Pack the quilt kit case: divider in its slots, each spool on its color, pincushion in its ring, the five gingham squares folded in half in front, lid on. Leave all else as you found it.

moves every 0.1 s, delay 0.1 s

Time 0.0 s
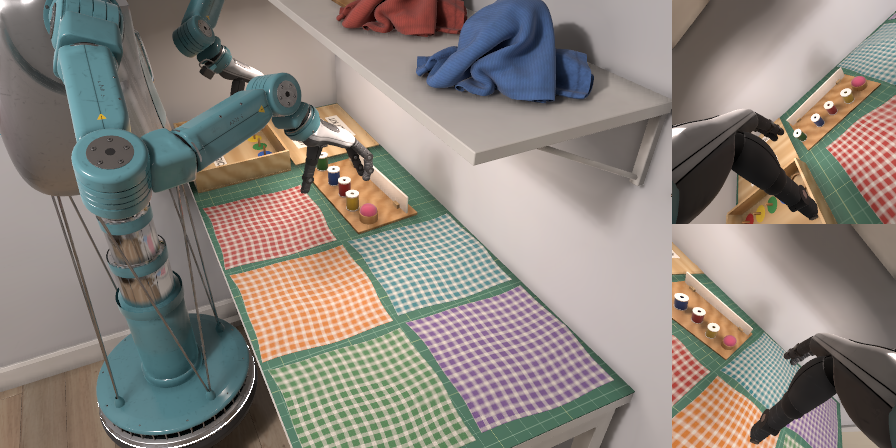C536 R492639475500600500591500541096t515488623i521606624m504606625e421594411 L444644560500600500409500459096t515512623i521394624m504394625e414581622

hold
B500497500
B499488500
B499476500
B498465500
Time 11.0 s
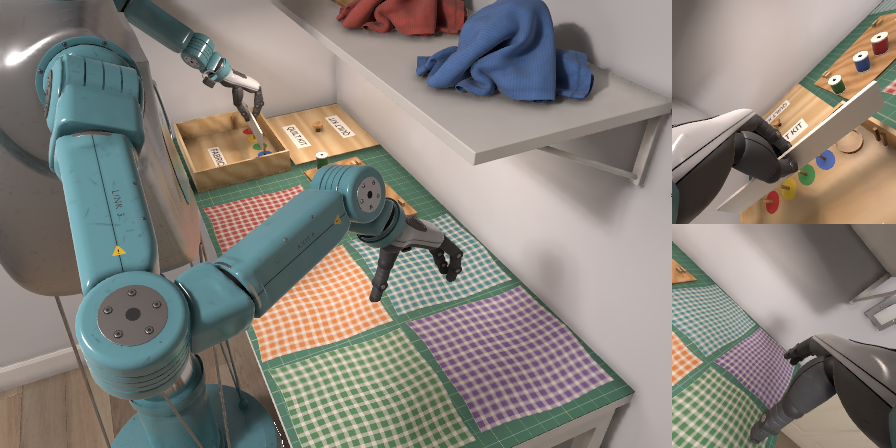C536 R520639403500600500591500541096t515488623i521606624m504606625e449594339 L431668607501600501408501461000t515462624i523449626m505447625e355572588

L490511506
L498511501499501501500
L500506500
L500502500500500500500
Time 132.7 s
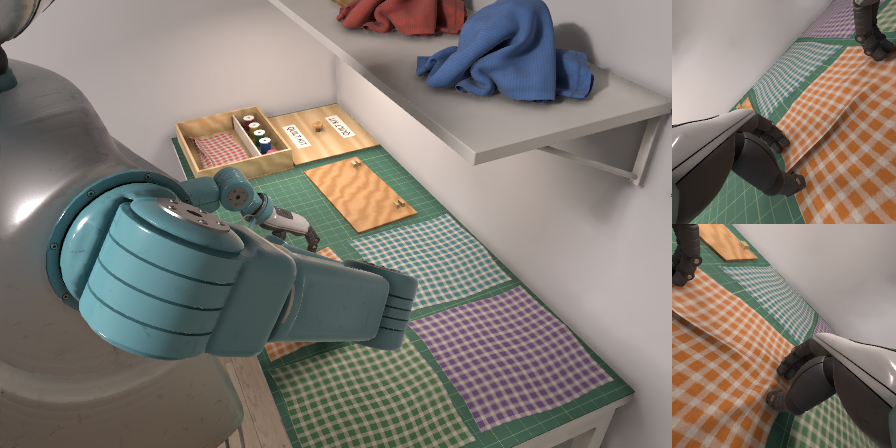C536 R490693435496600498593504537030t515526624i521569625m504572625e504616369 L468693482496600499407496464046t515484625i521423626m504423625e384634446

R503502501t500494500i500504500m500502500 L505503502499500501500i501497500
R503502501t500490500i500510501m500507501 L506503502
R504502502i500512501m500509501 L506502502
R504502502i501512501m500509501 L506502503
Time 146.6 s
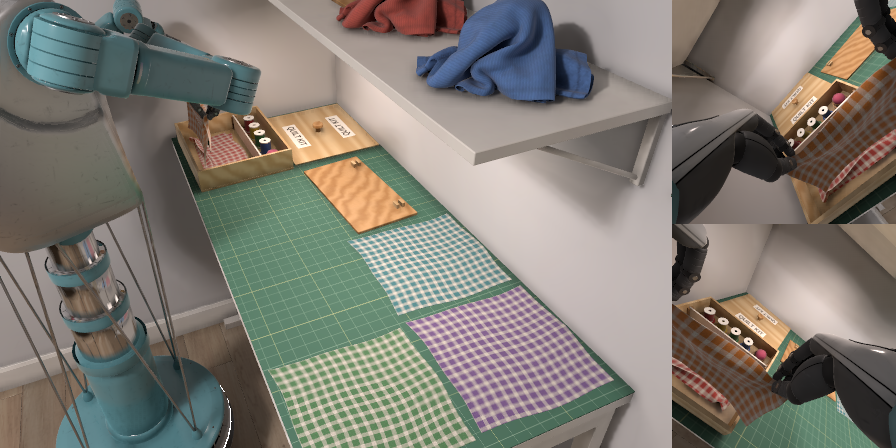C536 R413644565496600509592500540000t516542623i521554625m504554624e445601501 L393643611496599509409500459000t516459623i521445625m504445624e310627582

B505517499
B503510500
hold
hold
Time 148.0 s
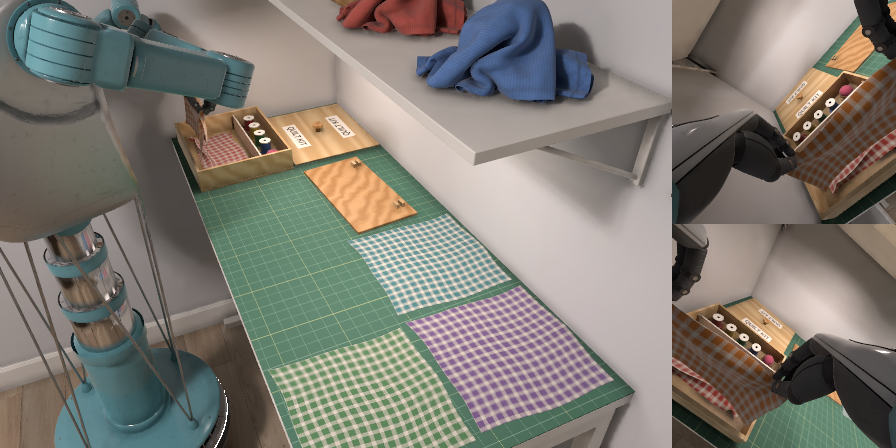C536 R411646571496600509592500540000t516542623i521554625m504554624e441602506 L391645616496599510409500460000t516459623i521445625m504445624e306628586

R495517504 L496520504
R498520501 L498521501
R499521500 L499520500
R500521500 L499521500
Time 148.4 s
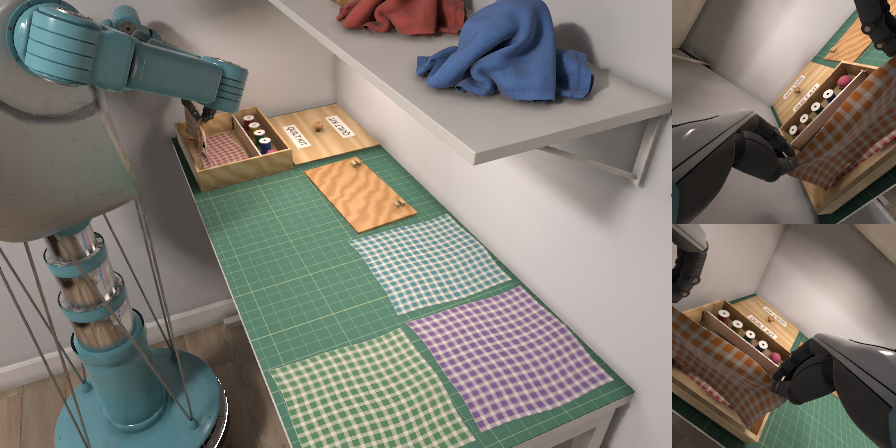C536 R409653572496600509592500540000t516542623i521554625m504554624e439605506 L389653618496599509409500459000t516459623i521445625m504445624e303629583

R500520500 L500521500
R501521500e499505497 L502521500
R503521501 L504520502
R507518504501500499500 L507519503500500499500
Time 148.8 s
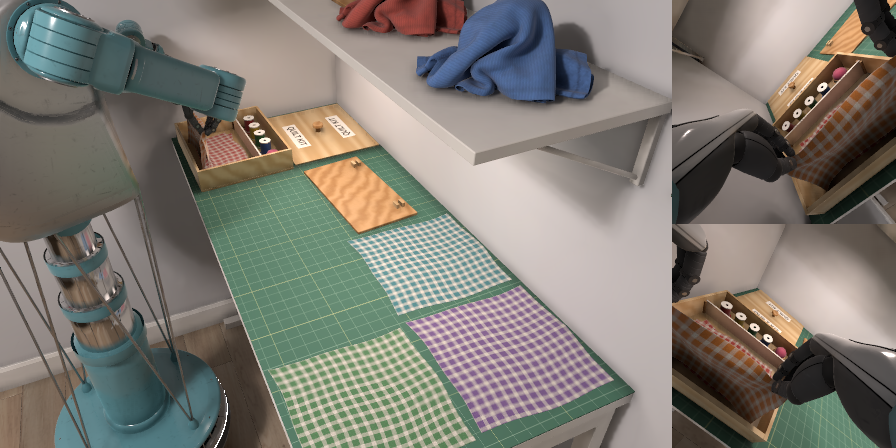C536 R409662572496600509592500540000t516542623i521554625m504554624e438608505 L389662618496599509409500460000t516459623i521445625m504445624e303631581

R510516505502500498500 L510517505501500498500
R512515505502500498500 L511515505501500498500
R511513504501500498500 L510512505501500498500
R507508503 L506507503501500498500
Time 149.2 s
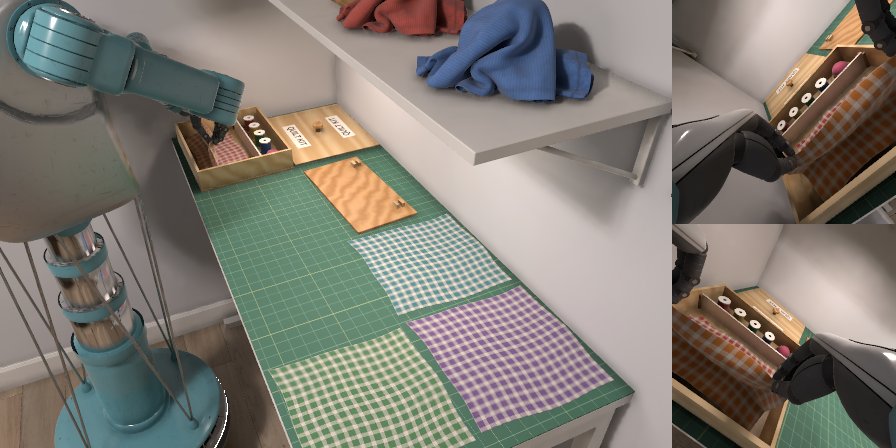C536 R414669574499599510592497540000t516542623i521554625m504554624e437610503 L393669620498599510409502460000t516459623i521445625m504445624e306632580

hold
L500500500
hold
hold
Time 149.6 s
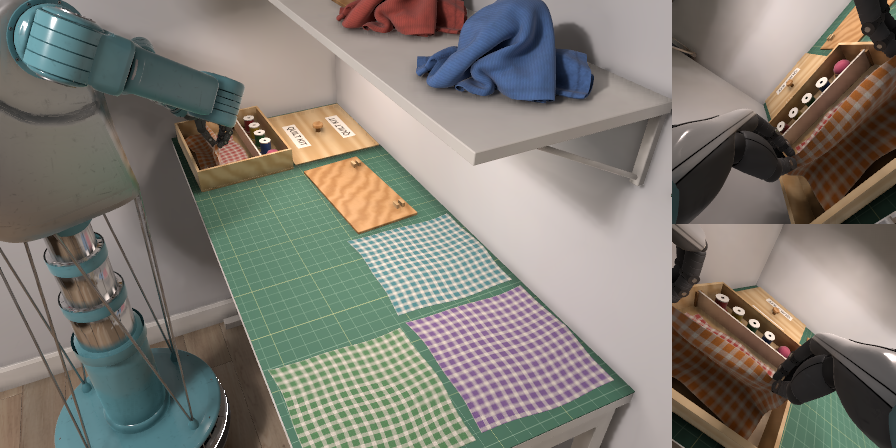C536 R415670575500599511592496540000t516542623i521554625m504554624e437610503 L395670620500599511409504460000t516459623i521445625m504445624e306632579

hold
L500500500
R501501501 L501501501
R503502502 L503503502
R504503502500500499500 L504504502
R504504502 L504504502
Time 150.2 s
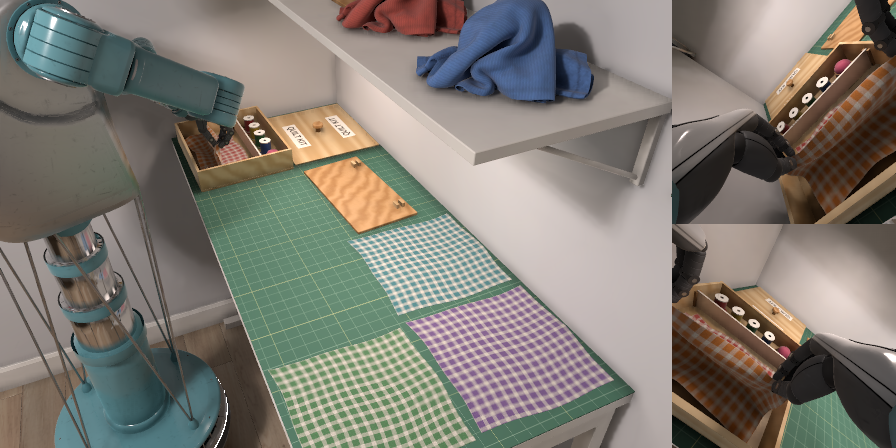C536 R416671575500599511592496540000t516542623i521554625m504554624e437610503 L396671621500599511409504460000t516459623i521445625m504445624e307632579

R503504502 L504504501501501499500
R503504502501500500500 L504504502
R504504502501500499500 L504504502500500499500
R504504502 L504503502
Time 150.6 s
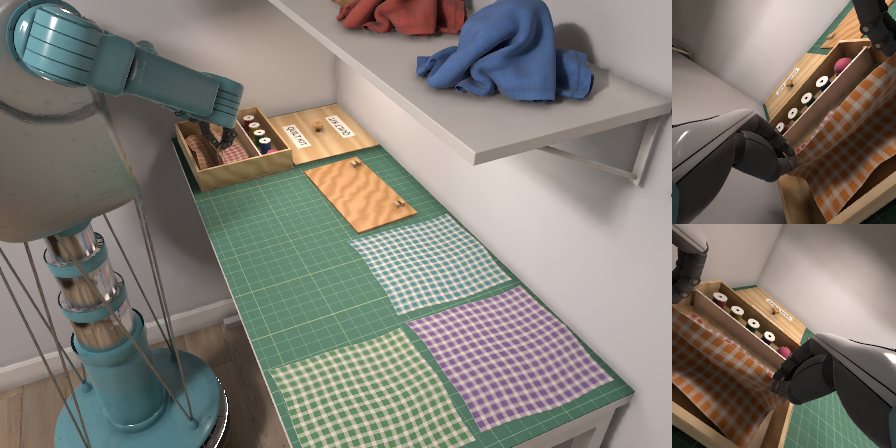C536 R417673576501599511592494540000t516542623i521554625m504554624e437611503 L397673621501599511408505460000t516459623i521445625m504445624e309632579

R504504502 L504504502
R504504501 L504504502501500499500
R504504501501500499500 L504504502
R504503502 L504504502
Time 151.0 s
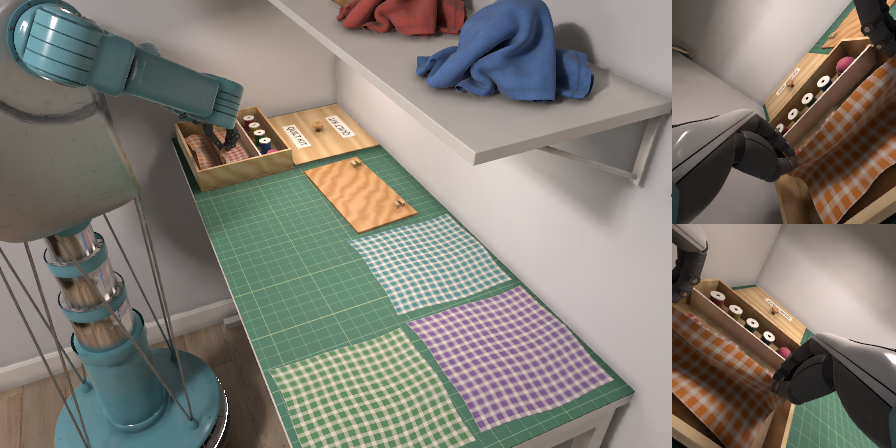C536 R419674577502599512591494540000t516542623i521554625m504554624e437611503 L399674622502599512409507460000t516459623i521445625m504445624e310633579

R504503502 L504504502
R504504502 L504504502
R504504502500500499500 L503504502500500499500
R503504502 L504503501
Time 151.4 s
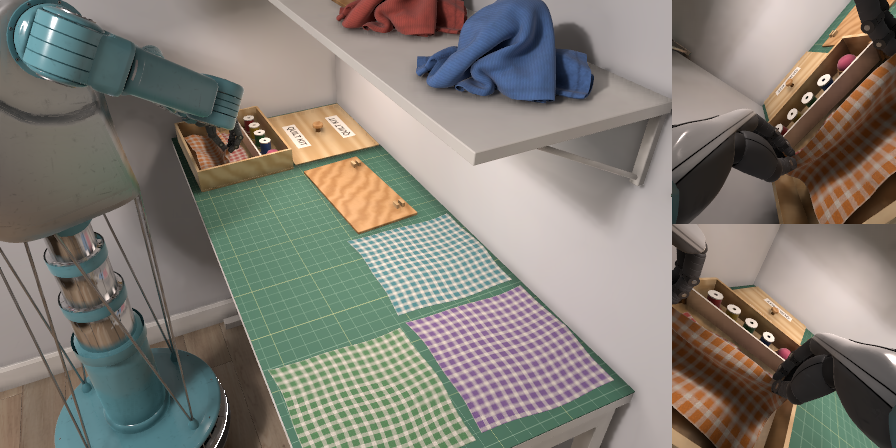C536 R421676578503599512591493540000t516542623i521554625m504554624e436611503 L401676623502599512409507460000t516459623i521445625m504445624e312633579

R503504502 L504504501501500499500
R503504502501500499500 L504504502
R504504502 L504504502
R504504502 L504504502500501499500
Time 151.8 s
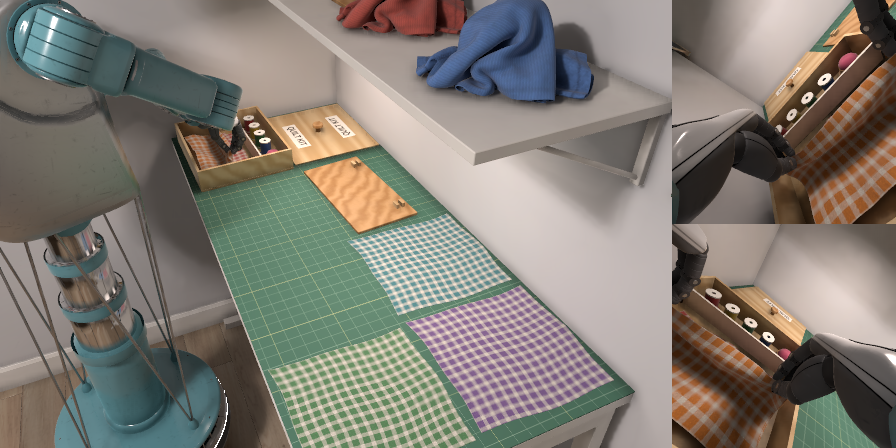C536 R422678578504599513591491540000t516542623i521554625m504554624e436612503 L403678624503599513409508460000t516459623i521445625m504445624e313633579

R504504502 L503504502
R503504502e500498502 L503504502501500499500
R503504502501500499500 L504504502
R504503502 L504505501
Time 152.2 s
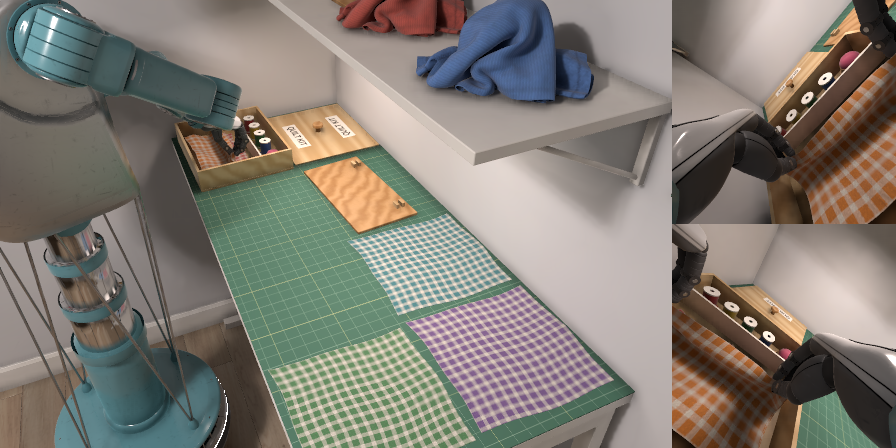C536 R424679579505599513591490540000t516542623i521554625m504554624e435611503 L404679624504599513409509461000t516459623i521445625m504445624e314633579

R504504501 L504504502500500499500
R504504502500500499500 L503504502
R504505502 L503504502
R503504502 L504504502501500499500
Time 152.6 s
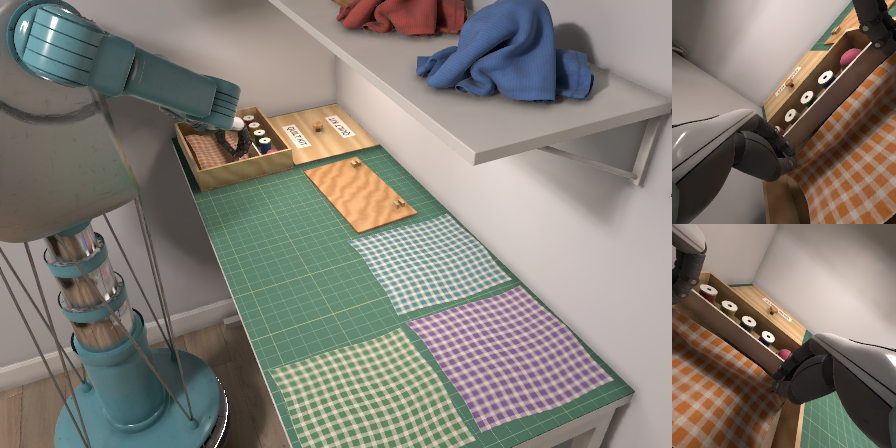C536 R426681580506599513591489540000t516542623i521554625m504554624e435612503 L406681625505599513409510461000t516459623i521445625m504445624e316633579

R504504501 L504504502
R503504502501500499500 L504504502
R503504502 L503504502500500499500
R503504502 L503504501
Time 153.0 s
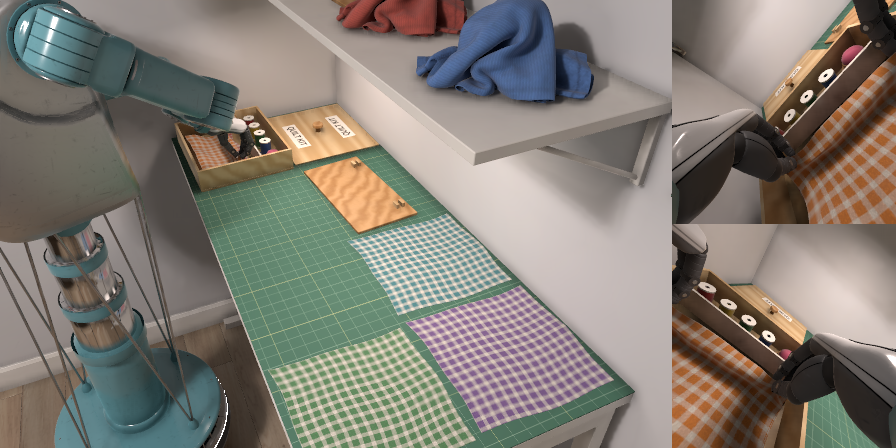C536 R427683581507599514591488540000t516542623i521554625m504554624e434612504 L407683626507599514409512461000t516459623i521445625m504445624e318633579

R504504501 L503505501
R504505501501500499500 L504505501501500499500
R504505502 L504504502
R503504502 L503504502
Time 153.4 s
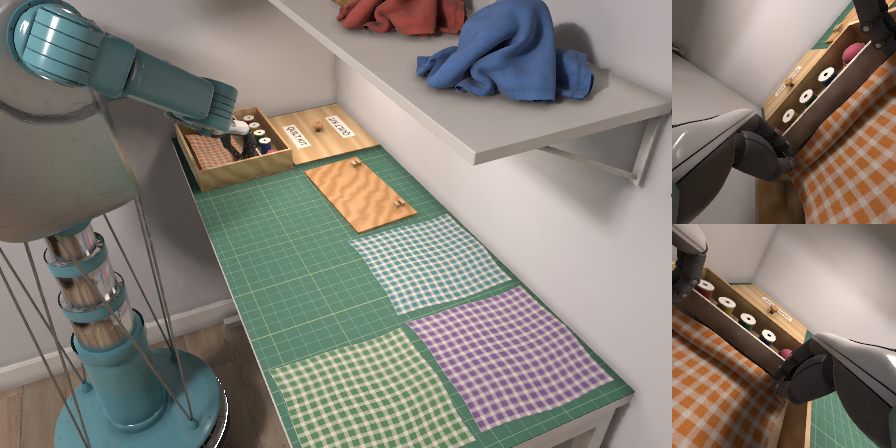C536 R429685581508599515591487539000t516542623i521554625m504554624e433613504 L409685626508599515409513461000t516459623i521445625m504445624e319633578

R503504502500500499500 L504504502
R503504502 L503504501500501499500
R502503501 L502503501
hold
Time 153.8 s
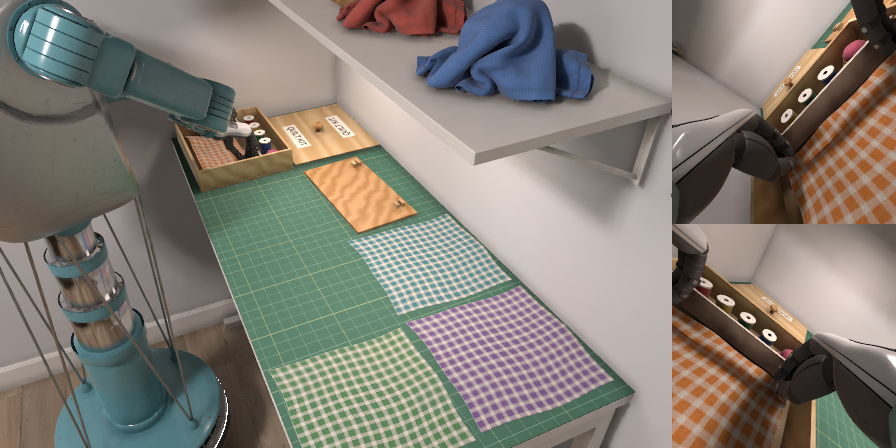C536 R430686582509599515591486539000t516542623i521554625m504554624e432613504 L410686627509599515409514462000t516459623i521445625m504445624e321632579

L500500500
hold
hold
R499501500t501508497i499493498m500499500e497504497 L499501500t500492497i499506498m501502499
R499502500500501500500t500501499i500499499m500503501e495507496 L499502500500499500500t500499499i500500499m501498500
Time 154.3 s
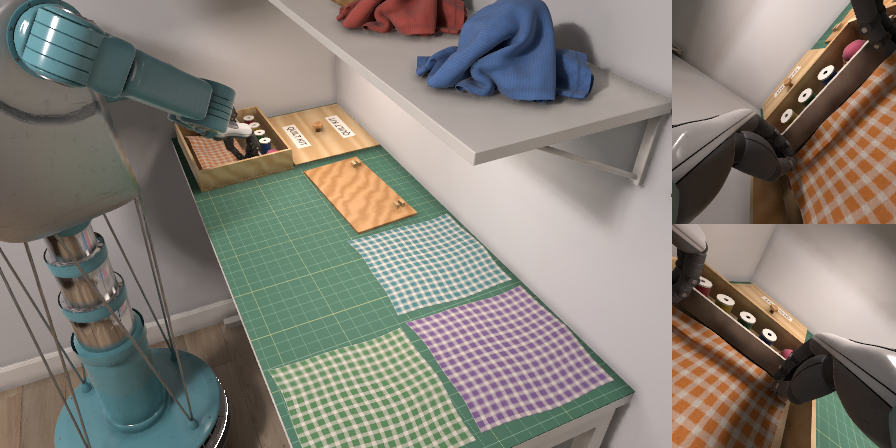C536 R430686582508599515591486539000t516542623i521554625m504554624e432614503 L410686627509599515409514462000t516459623i521445625m504445624e321632579

R499502499t500492500i500507500m500509501e496507496 L499502500t499508501i500494500m500493501
R499502499t500488501i500510500m500510501e497505497 L500502499t499511502i500491501m500491501
R500502500t500488501i500510501m500508501e497505497 L500502499t499511501i500491501
R500502500t500493501i500505501e497505497 L499502499i500495500
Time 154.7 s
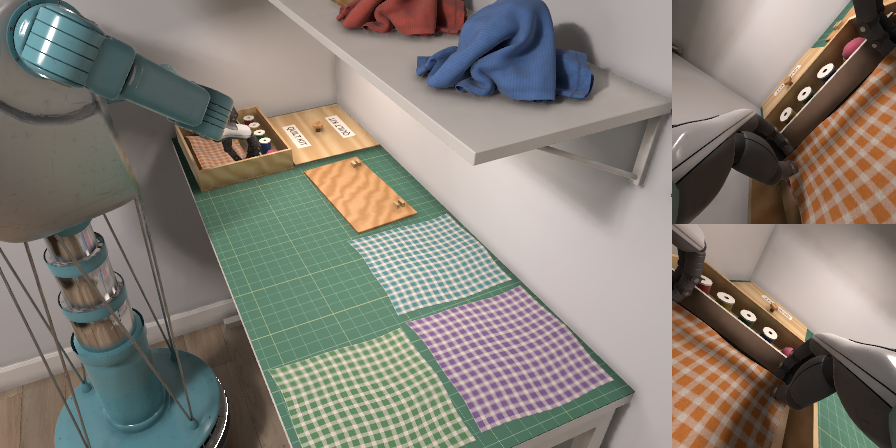C536 R430687582509599515591486538016t515531624i521563625m504562625e430616502 L410687627509599515409514461016t515468624i521437625m504437625e321633578

Rt500498500 Li500499500
R501501500
Rm500503501
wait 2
R501494500 L500494500
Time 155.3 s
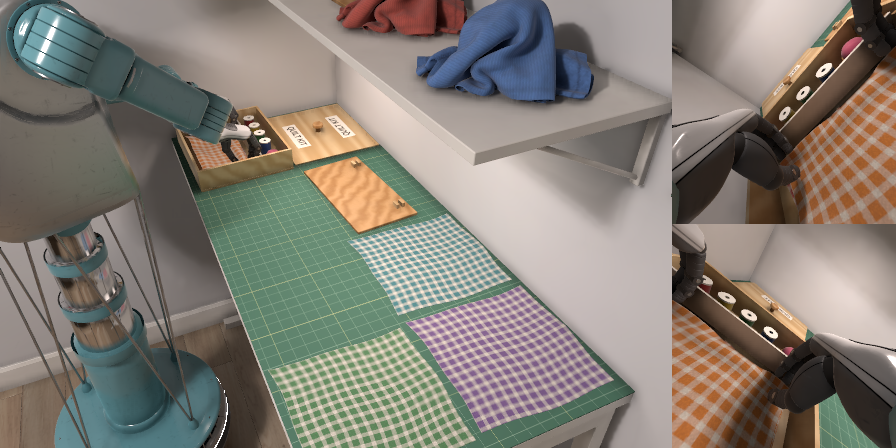C536 R429687581509598515591486539019t515529624i521565626m504563625e430617502 L409688627509599515409514461020t515471624i521436625m504436626e320633578

R500487499499500502500m499504500 L499487500500500501500
R499481499499499503500 L498480499499500502500
R497478499499499503500m500500499 L497477499499500503500
R496476499498499504500m500498500 L497475499498499504500
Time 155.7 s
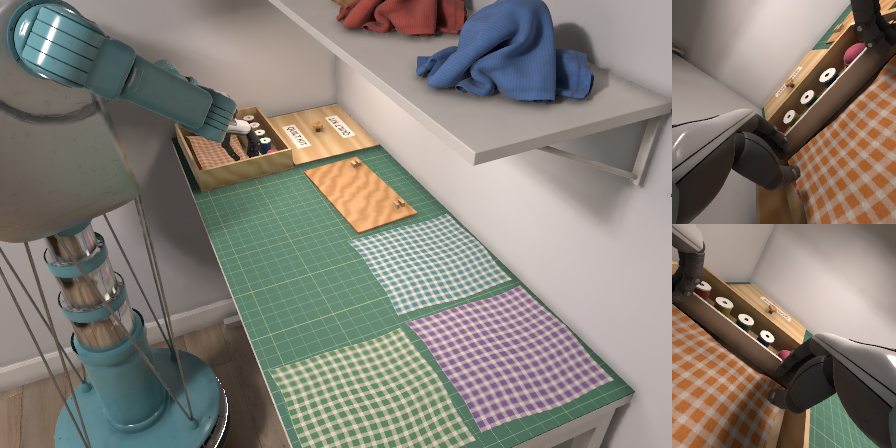C536 R429682581506599514591488539021t515529624i521565626m504567625e434615501 L409681626507599514409512461020t515471624i521436625m504436626e319632579

R496476498497500504500 L496476498498499505500
R497478498498500504500 L497478498498500504500
R497482498498500503500 L497482499498500503500
R498489499499500502500 L498489500
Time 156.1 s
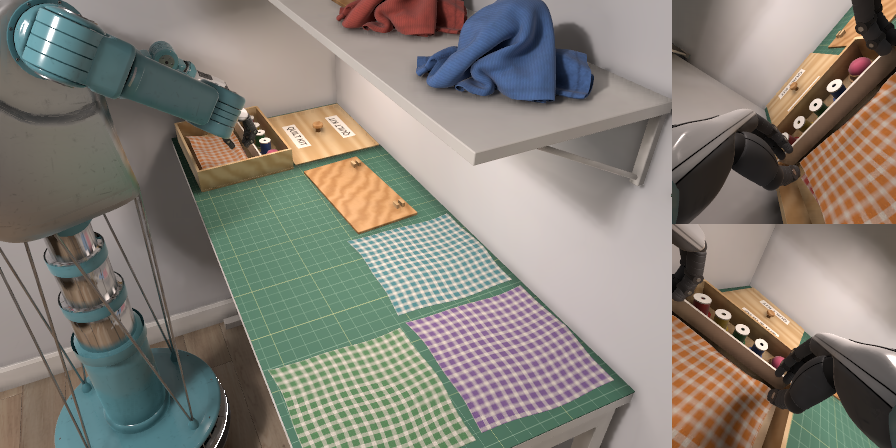C536 R427672580501599512592495540020t515529624i521565626m504565625e437613500 L407672626501599512408506460020t515471624i521436625m504436626e319631582

hold
L500500500500500501500
hold
hold
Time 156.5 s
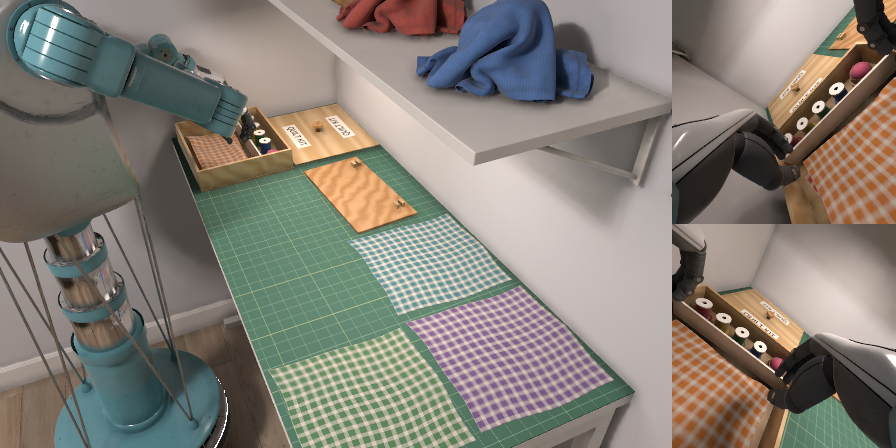C536 R427670580499599511592496540020t515529624i521565626m504565625e438613500 L407670626499599511409504460020t515471624i521436625m504436626e319630583

B500498500
B498494499
B497489499
R501500499 B495483498
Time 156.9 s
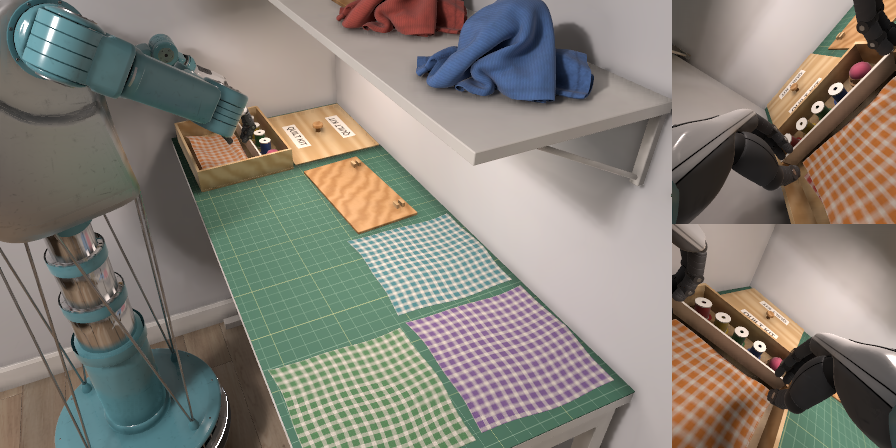C536 R428670579500599511592496540020t515529624i521565626m504565625e439613498 L408670624499599511408504460020t515471624i521436625m504436626e321630580

B493477497
B491471496
B490465496
B489460495
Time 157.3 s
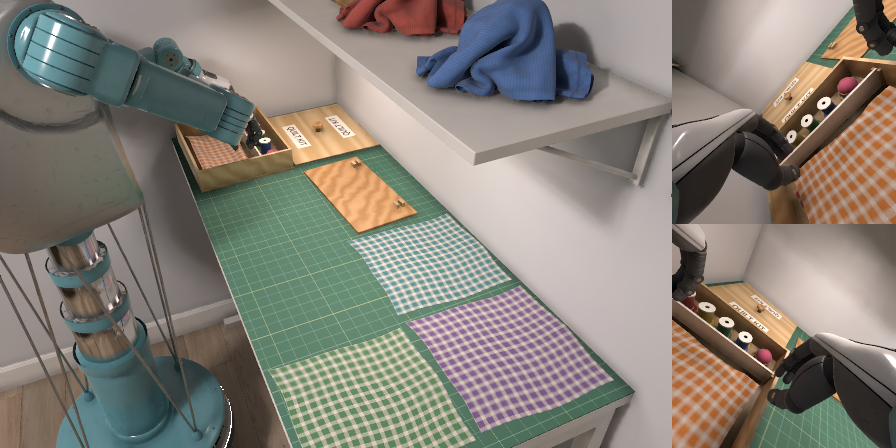C536 R434670568500599511592496539020t515529624i521565626m504565625e445613485 L414670614500599511408504461020t515471624i521436625m504436626e328630569

B488456494
B486452493
B485448493
B484444493
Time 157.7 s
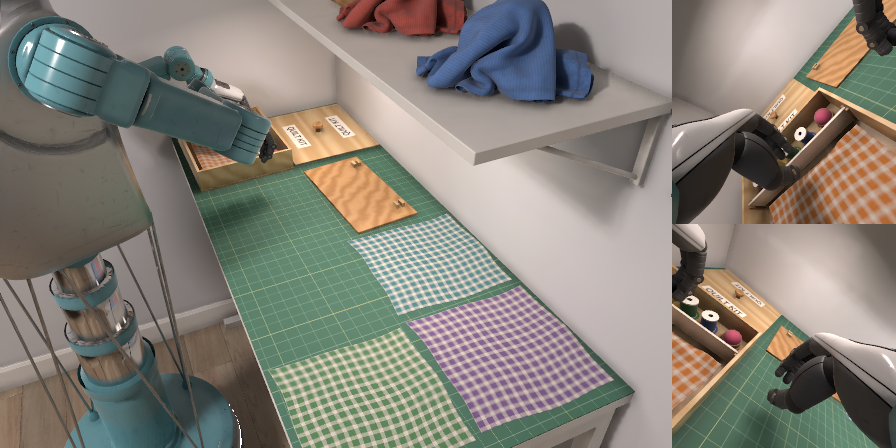C536 R446670548500599511593496537020t515529624i521565626m504565625e455613464 L427670594500599511407504463020t515471624i521436625m504436626e340630550

B483440493
B481437492
B481435492
B481433491
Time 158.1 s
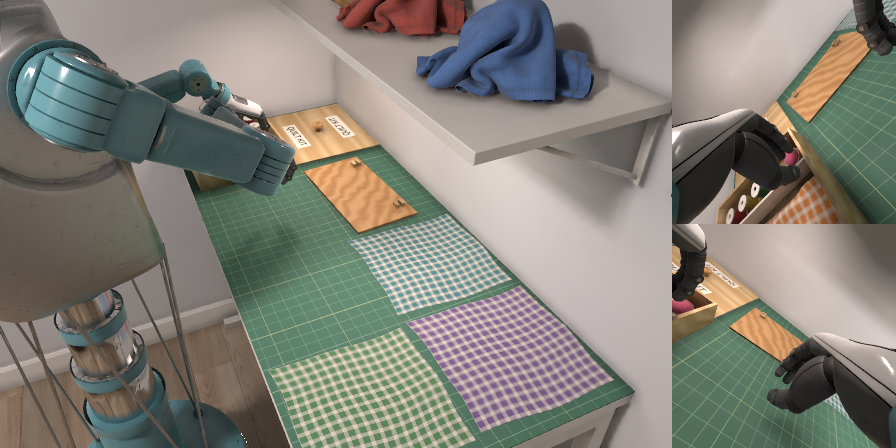C536 R460670521500599511594496535020t515529624i521565626m504565625e468613436 L442670567500599511406504465020t515471624i521436625m504436626e354630525

B480432491
B480431491
B480431491
B480431491
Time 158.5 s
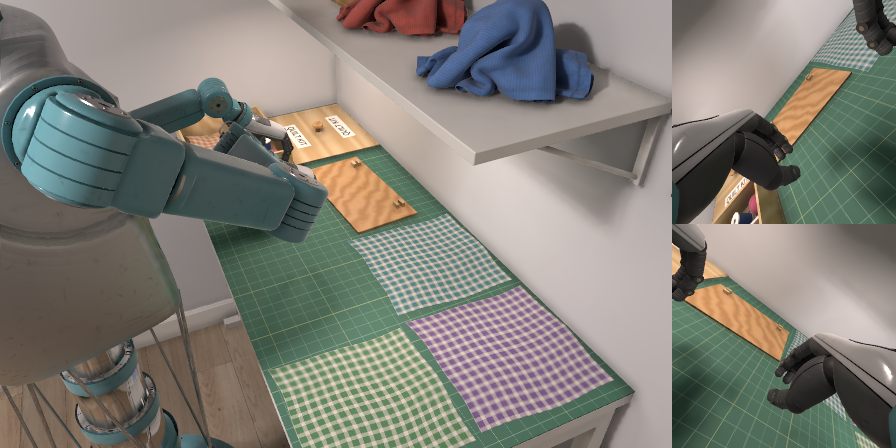C536 R476670490500599511595496532020t515529624i521565626m504565625e481613405 L459670537500599511406504467020t515471624i521436625m504436626e370630497

B480431491
B480432492
B480434492
B481436492
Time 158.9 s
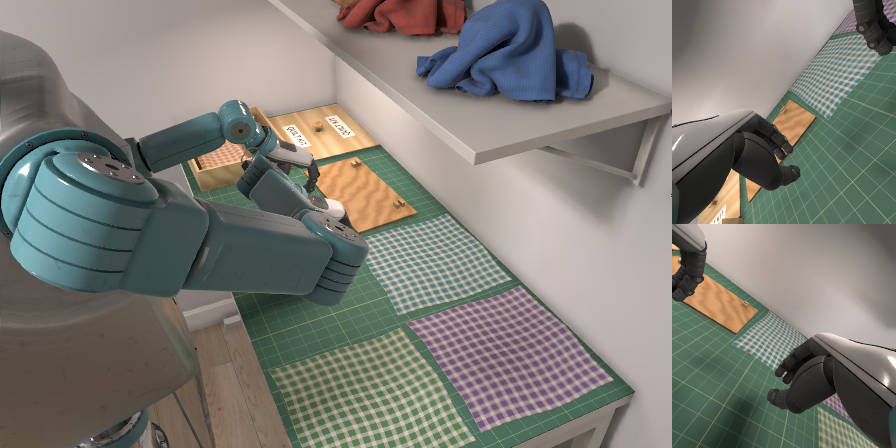C536 R490670458501599511595496530020t515529624i521565626m504565625e494613374 L475670506500599511405504470020t515471624i521436625m504436626e385630469

B482439492
B483442492
B485445493
B486449493
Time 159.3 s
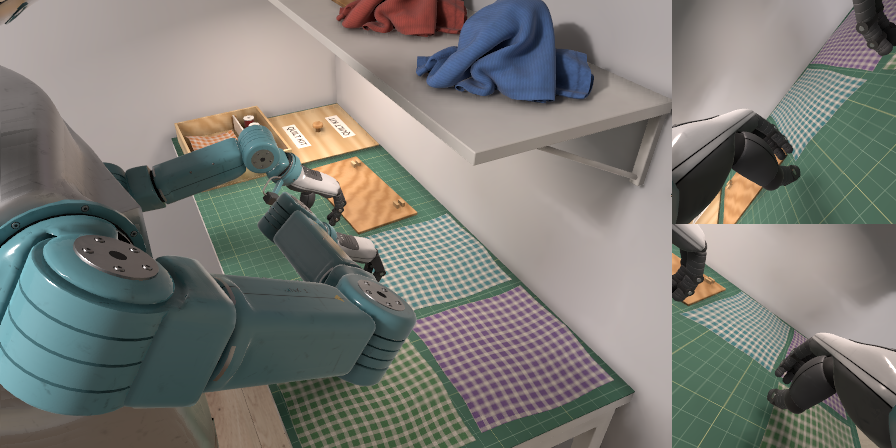C536 R502670430501599511596496527020t515529624i521565626m504565625e503613347 L488670478501599511404504472020t515471624i521436625m504436626e397630444

B487453494
B488458495
B489463495
B490469496
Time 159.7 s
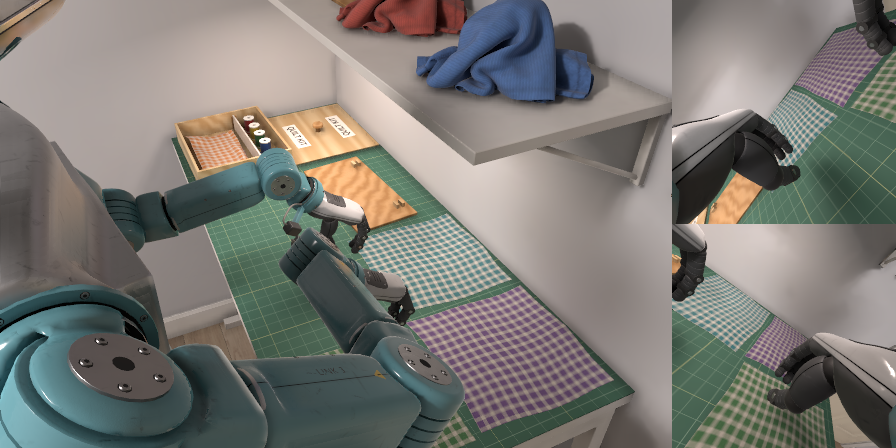C536 R511670409501599511597496526020t515529624i521565626m504565625e510613327 L498670457501599511404504474020t515471624i521436625m504436626e406630426

B492474497
B494479497
B496485498
B498491499
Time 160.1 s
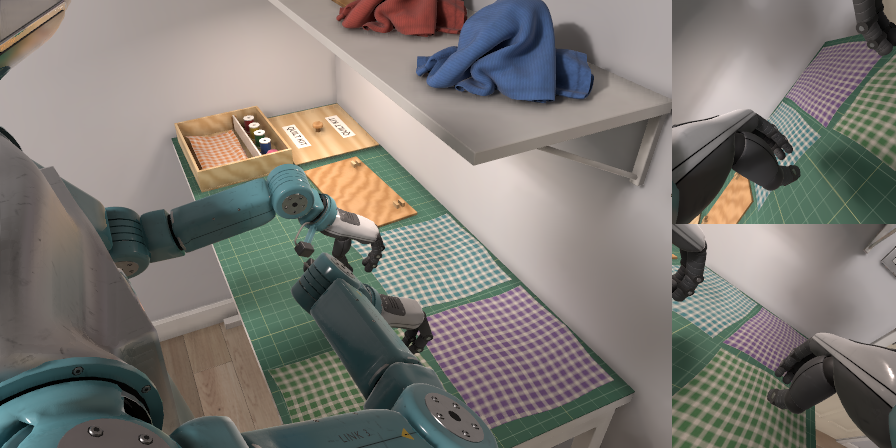C536 R516670398501599511597496525020t515529624i521565626m504565625e514613317 L503670446501599511403504475020t515471624i521436625m504436626e410630417

hold
hold
hold
hold
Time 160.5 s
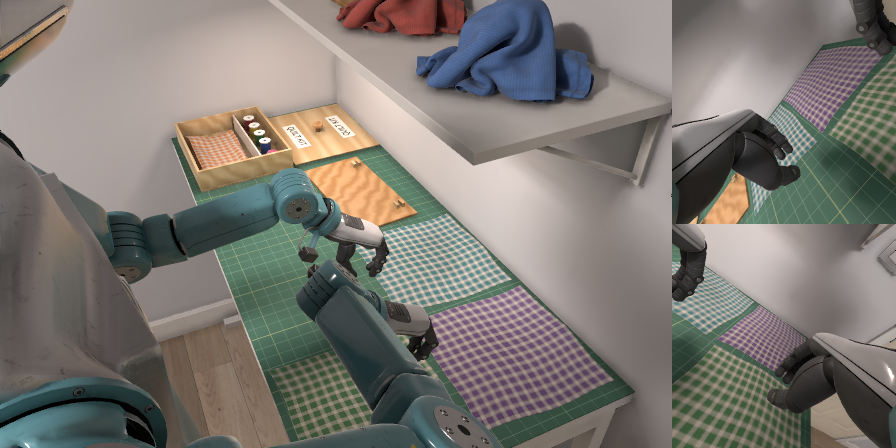C536 R516670397501599511597496525020t515529624i521565626m504565625e514613316 L503670445501599511403504475020t515471624i521436625m504436626e410630416

hold
R499502494499499500500t500496500i500503500m500503500 L498502494499499500500t500503501i500496500m500496500
R499505487t500491500i500509500m500509500 L496505487t500509501i500491500m500491500
R498508481498498500500t500488500i500512500m500512500 L494507480498498500500t500512500i500487500m500488500
